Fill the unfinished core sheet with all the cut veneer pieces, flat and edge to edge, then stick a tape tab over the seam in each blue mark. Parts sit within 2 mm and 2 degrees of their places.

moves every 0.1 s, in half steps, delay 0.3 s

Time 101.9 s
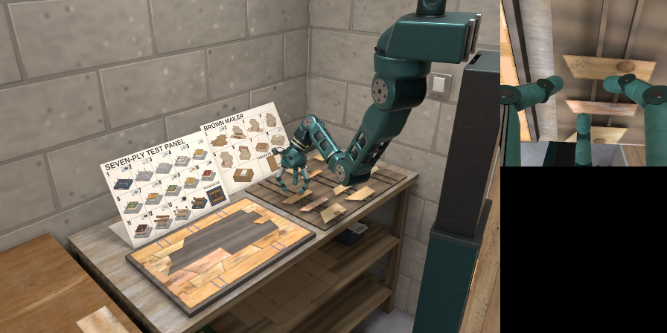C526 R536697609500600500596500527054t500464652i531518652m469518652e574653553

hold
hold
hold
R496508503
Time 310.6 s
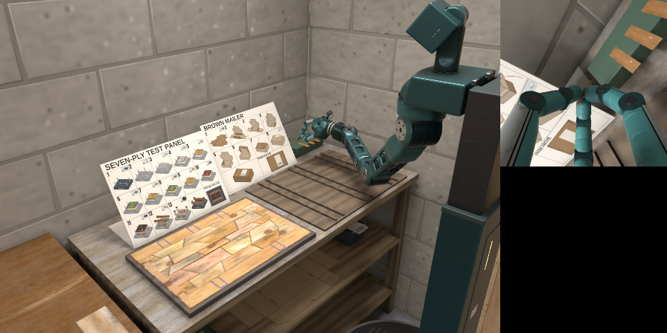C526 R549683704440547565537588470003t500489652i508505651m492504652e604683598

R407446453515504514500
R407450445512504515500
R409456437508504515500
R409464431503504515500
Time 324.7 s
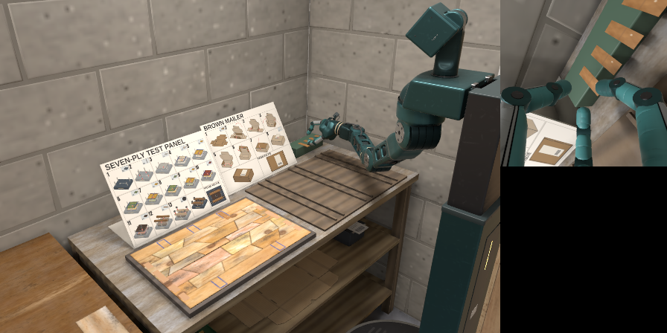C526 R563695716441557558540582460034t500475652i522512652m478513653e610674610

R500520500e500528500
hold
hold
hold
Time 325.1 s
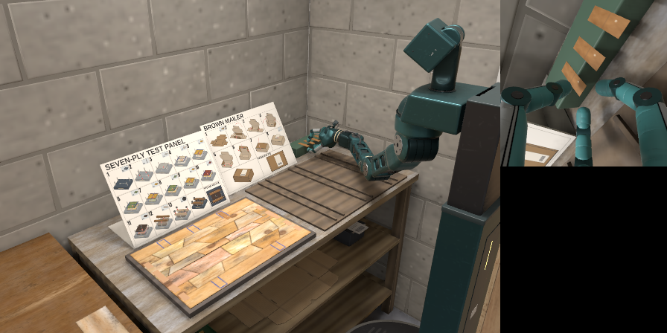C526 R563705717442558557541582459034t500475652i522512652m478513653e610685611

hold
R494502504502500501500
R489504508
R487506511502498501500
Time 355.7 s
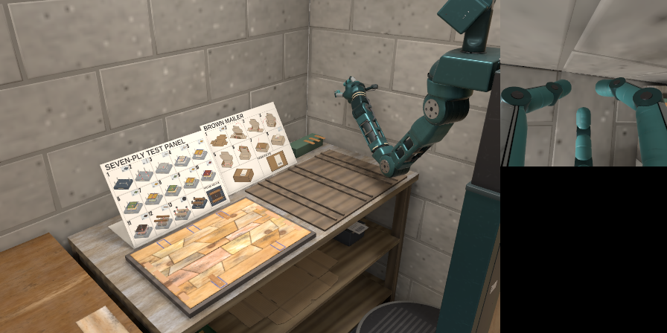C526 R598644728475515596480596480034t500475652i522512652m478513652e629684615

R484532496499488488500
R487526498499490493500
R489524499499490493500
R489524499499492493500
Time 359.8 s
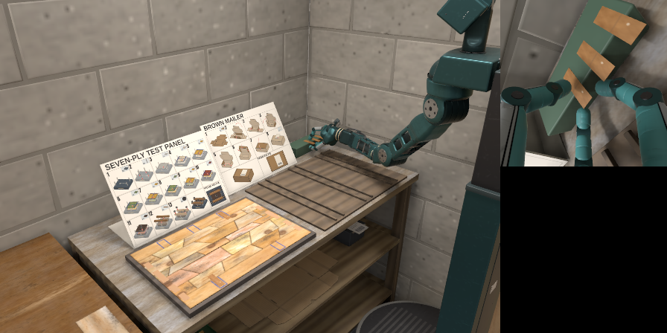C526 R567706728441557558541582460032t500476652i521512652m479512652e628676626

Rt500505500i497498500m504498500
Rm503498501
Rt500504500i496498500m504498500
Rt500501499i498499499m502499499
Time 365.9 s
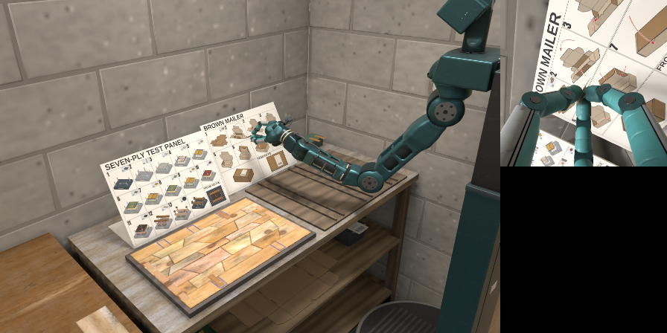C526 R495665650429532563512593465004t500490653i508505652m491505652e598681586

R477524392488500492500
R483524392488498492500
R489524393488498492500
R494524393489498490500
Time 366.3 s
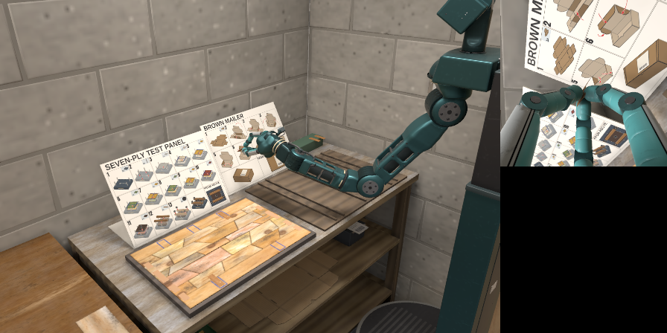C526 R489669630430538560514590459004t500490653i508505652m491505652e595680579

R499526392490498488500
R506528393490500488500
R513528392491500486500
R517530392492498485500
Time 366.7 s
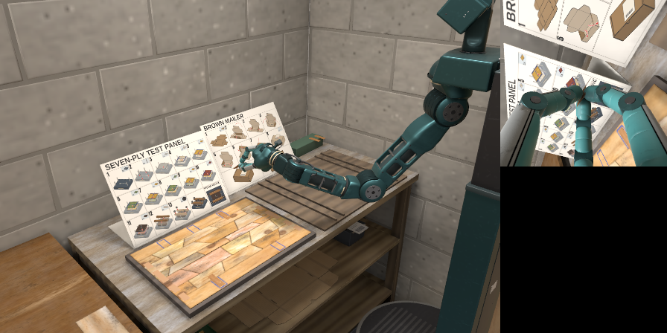C526 R486675603433549556521585451004t500490653i508505652m491505652e593679566

R523530395492498485500
R528528397492498485500
R533530400493498483500
R539532401496498482500
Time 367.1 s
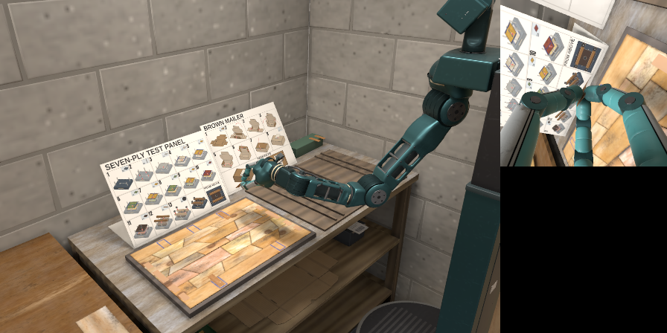C526 R490682580438559552530579446004t500490653i508505652m491505652e593677556

R545530404496496482500
R547530407496496482500
R549530417498498481500
R548530428500498482500
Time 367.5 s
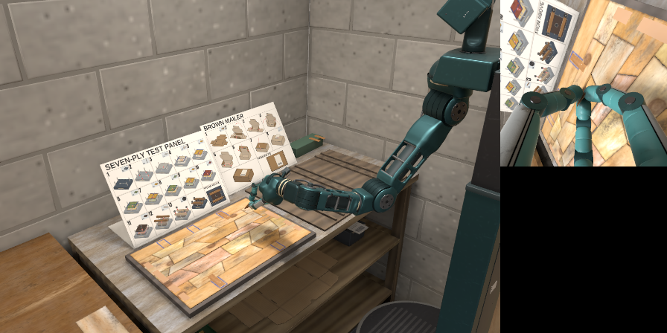C526 R497688561444567549538574444004t500490653i508505652m491505652e595677549

R539526450500498487500
R526522471501500489500
R513512489
R504504497499500497500
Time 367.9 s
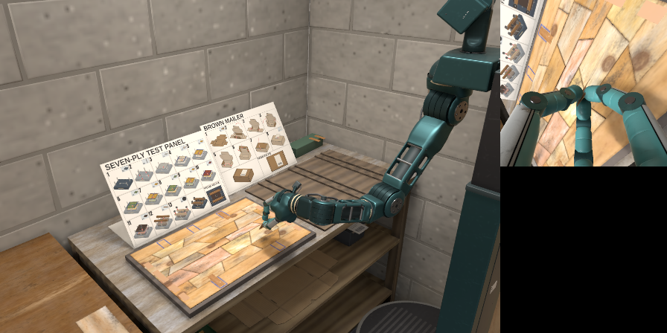C526 R509696541453574547550567444004t500490653i508505652m491505652e599676540

hold
hold
hold
hold
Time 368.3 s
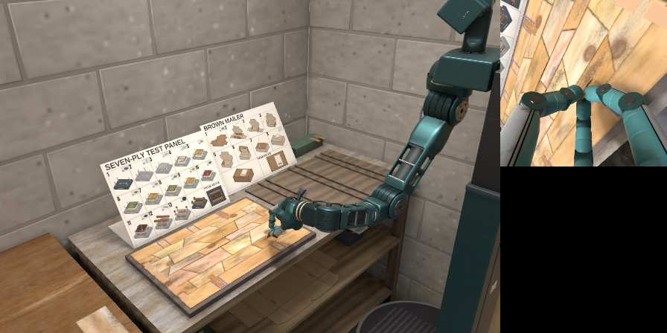C526 R511698538456576547552565444004t500490653i508505652m491505652e599676539

hold
R497498501
hold
hold
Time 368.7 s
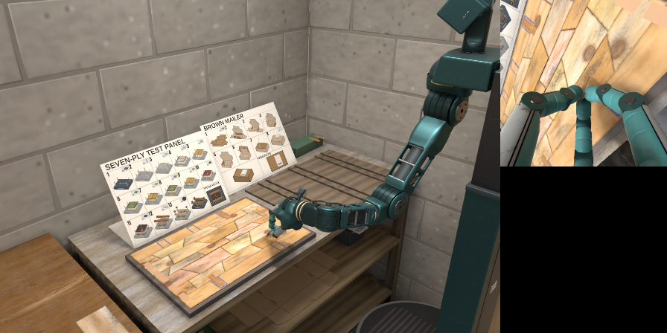C526 R511698538456576547552565444004t500490653i508505652m491505652e599676539

hold
R502506501
R503514499498500499500
R505518494
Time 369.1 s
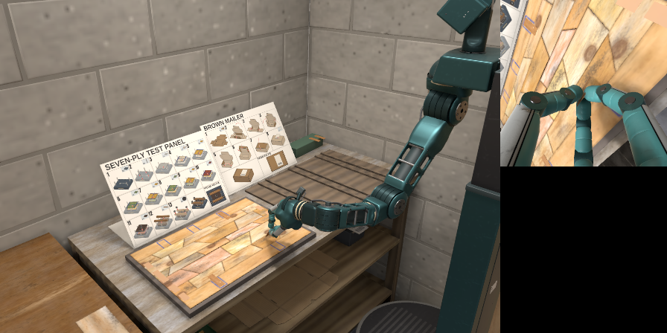C526 R511698538456576547552565444004t500490653i508505652m491505652e599676539

R510520489497500496500
R514520487495500493500
R514518487489500490500
R510514489488500489500
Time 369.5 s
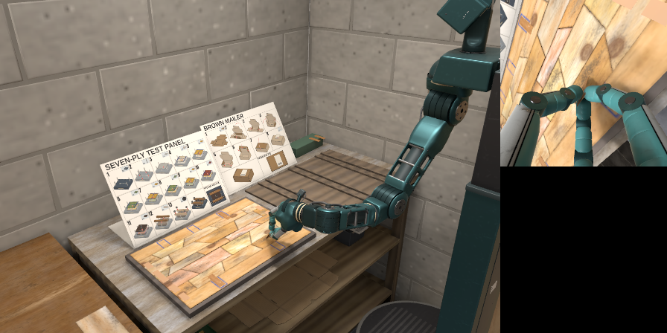C526 R512701538456577547552564444004t500490653i508505652m491505652e600676539

R506510492488500489500
R502504496492500494500
hold
hold
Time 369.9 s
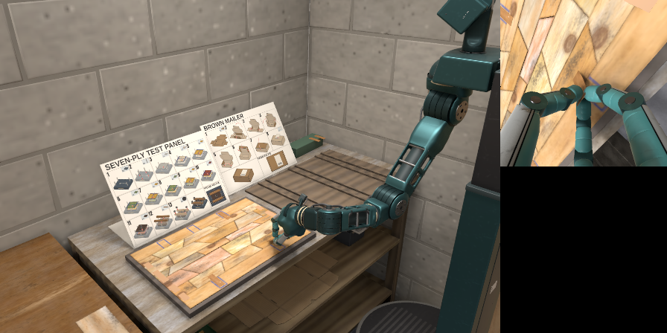C526 R514705535461582542556557440004t500490653i508505652m491505652e600676539

hold
hold
R502500501497500496500
R502504501489500487500
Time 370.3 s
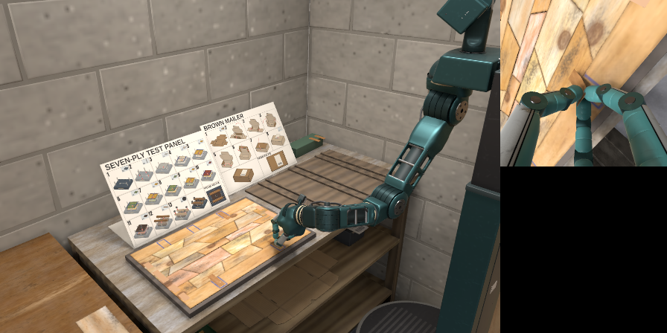C526 R515705535464585539558553438004t500490653i508505652m491505652e599676539

R499508502478500477500
R495508504468500470500
R495508506462500465500
R495506506462500465500
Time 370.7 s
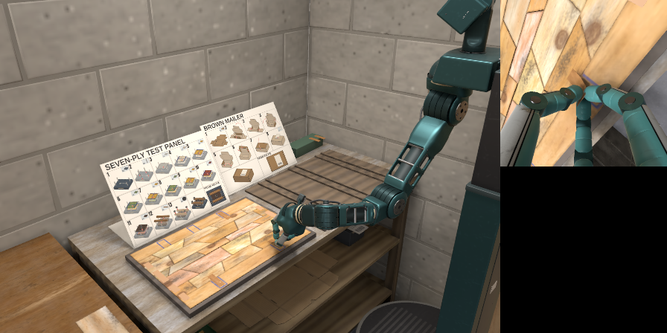C526 R515706535469589534561546435004t500490653i508505652m491505652e597675540

R495504506465500468500
R495506506468500470500
R495506506473500475500
R495506504483500485500
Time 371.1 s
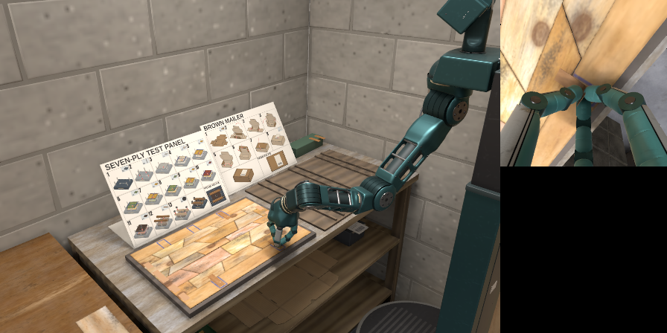C526 R515708535493599509568511428004t500490653i508505652m491505652e587669545

R499506502
R500508500
hold
hold
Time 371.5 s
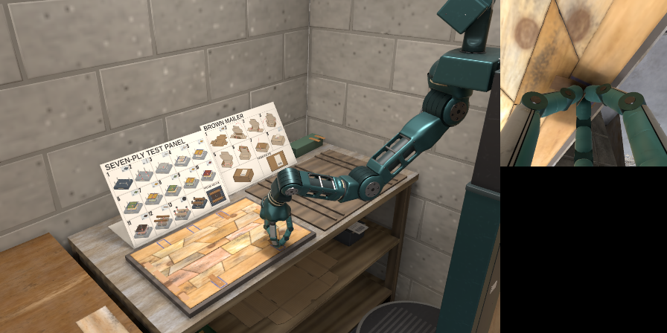C526 R514709535508599493568489428003t500490652i509505652m491505652e582664549

hold
Rt500496500i502501500m498501500
Rt500489501i509505501m491505501
Rt500486501i513507501m487507501
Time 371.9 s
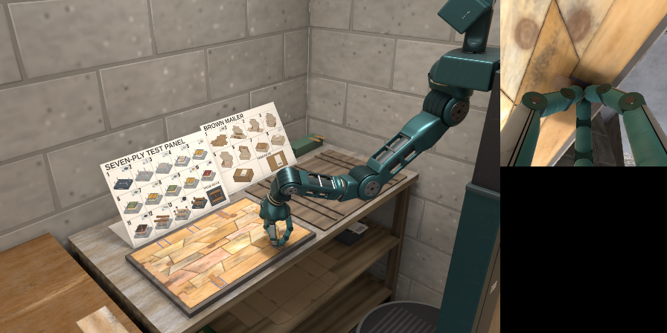C526 R514709536508599492568489428003t500491652i509505652m491505652e582664549

Rt500484502i514508502
Rt500485502i514508502m493504500
R504506506t500485503i514508502
Rt500486503i514508502
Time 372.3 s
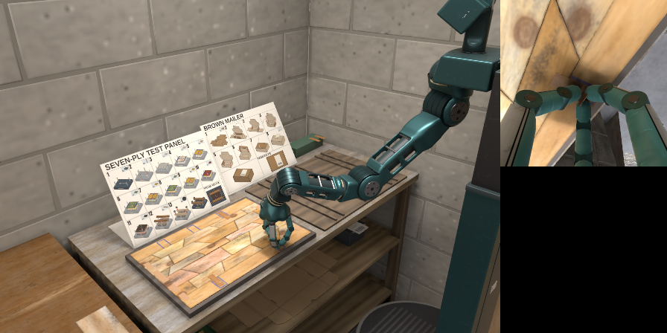C526 R514709535508599492568489428016t500485650i512507651m483510653e582664549

Rt500487504i509505502
R504508502t500489504i499500501
R505508498i496498500
R508508493i496497500
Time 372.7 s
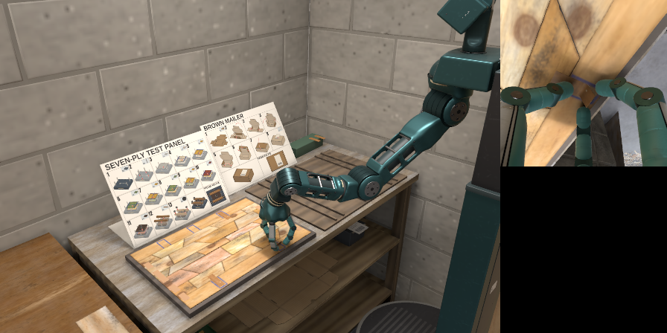C526 R514709535508599492568489428037t500475650i526515652m478513652e582664549

R514510487t500493503
R518510482
R522512480t500499502
R523514478t500503501
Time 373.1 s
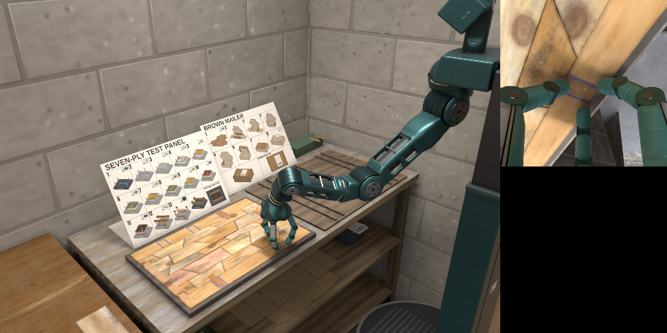C526 R515709534507599493568490428038t500471652i524514653m478513652e583665548

R521516481t500507500
R516516486t500509499
Rt500509498
R507514495t500508498
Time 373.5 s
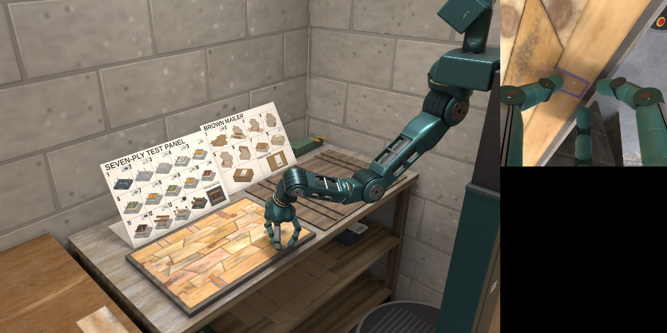C526 R518708531506600493568491427041t500465655i522513653m478513652e585667546

Rt500506498
R505504496t500504499
R504494497
R501478498
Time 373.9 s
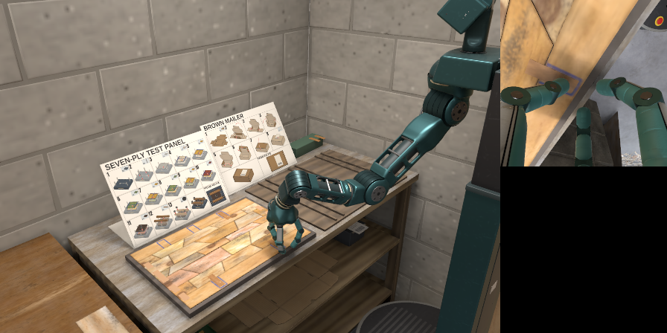C526 R519708530507600493568490428035t500474653i522513653m478513652e586667546

R500466500t500499500
R501464503t500498500
R501468503
R499478502
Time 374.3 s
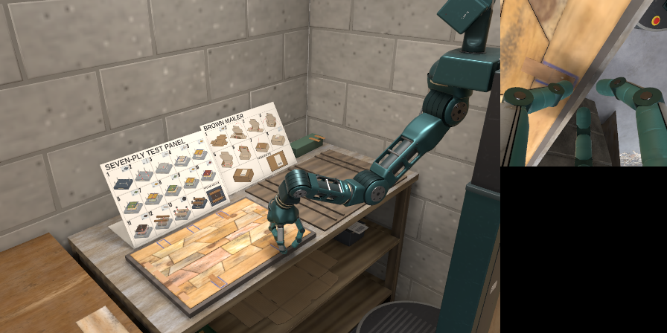C526 R520706529508599493568489428033t500477652i522513653m478513652e585666545

R500488500
R500494500
hold
hold
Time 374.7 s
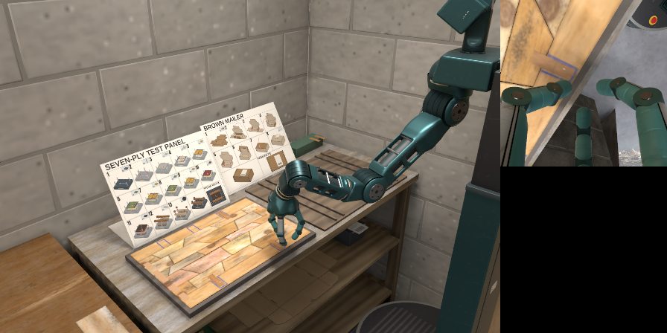C526 R520700529508599493568489428034t500475652i522513653m478513652e584665545

R501500498
hold
hold
R499500502499496502500t500497500i502501499m498501500
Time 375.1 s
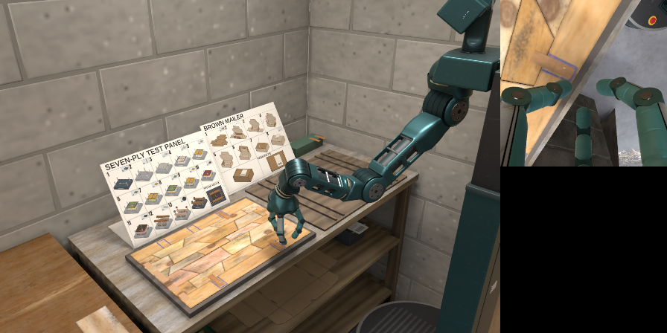C526 R520699529508599493568489428034t500475652i522513653m478513652e584664545

R498502504501490503500t500491500i507504499m493504500
R495504509503482504500t500486500i512507500m488507500
R495504511503474504500t500488500
R494502512504470505500m493504500
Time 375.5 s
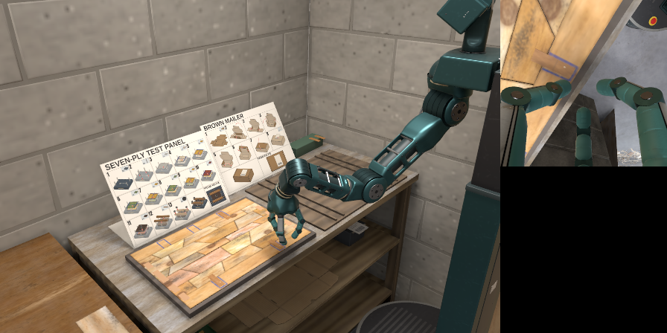C526 R520699529508599493570489429037t500473652i523513652m477513652e584665545

R491500513504468506500
R490500515504468506500
R492500516504468506500
R492500516504468506500
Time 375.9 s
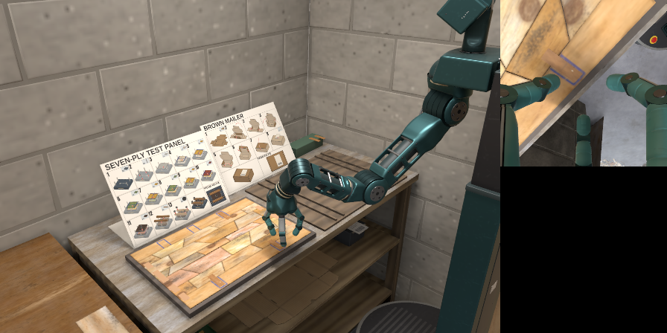C526 R518700532506600497583494444062t500460652i534520653m466520653e585667547

R493502514504468505500
R493504514507468504500
R492508516506468505500
R492516516504470505500
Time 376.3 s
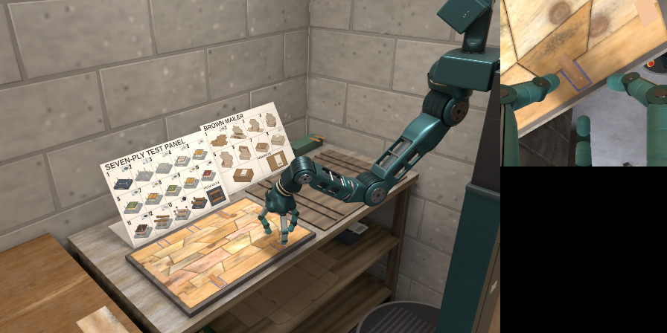C526 R516700535501600501595499468063t500460652i534520653m465520653e588671550

R493520514505474503500
R495522509504482502500
R497524505502490501500
R499514502
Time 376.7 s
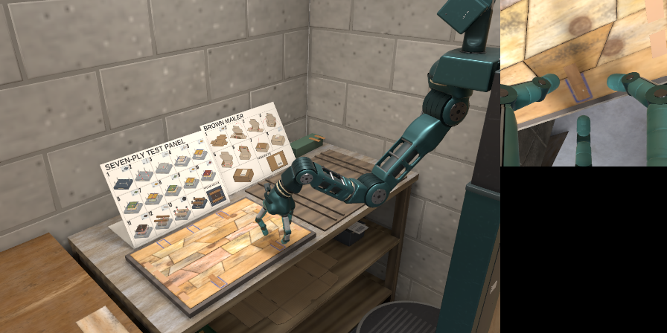C526 R514702538498600505599502488063t500460652i534520653m465520653e589673552

R500504500
hold
hold
R500506500
